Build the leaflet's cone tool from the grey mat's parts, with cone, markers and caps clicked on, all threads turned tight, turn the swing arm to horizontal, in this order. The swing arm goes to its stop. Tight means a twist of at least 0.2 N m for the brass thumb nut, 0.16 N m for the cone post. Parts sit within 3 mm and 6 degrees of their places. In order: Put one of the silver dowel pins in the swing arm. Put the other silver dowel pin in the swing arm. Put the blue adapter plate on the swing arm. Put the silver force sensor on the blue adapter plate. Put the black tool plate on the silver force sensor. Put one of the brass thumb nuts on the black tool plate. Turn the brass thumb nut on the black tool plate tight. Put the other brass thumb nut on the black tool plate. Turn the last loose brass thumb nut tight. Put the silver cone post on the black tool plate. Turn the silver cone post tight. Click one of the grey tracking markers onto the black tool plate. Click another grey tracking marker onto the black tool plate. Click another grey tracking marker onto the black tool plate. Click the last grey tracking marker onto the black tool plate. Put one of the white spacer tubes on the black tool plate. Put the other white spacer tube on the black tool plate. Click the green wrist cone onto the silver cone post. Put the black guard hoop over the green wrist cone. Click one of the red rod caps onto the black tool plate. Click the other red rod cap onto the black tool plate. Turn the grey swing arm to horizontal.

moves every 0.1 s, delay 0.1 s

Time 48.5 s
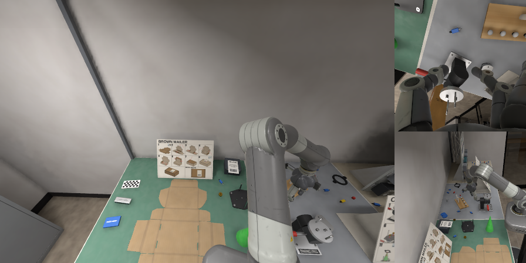C538 R631675338508599486593498537049t500463676i530625657m500535678r470622659e544559320

R490516539510519502500
R491516539510520501500e495518513
R490516540510520500500
R490517540510520499500
R490517539510520499500
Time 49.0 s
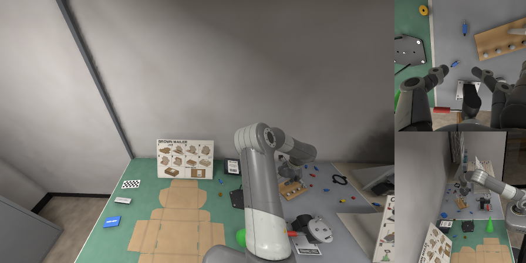C538 R626685361502600501600498499049t500463676i530625657m500535678r470622659e543569328

R490516539510520498500
R490516540510520497500
R489515541510520496500
R489515540509520495500
R488515540509520495500e471532509
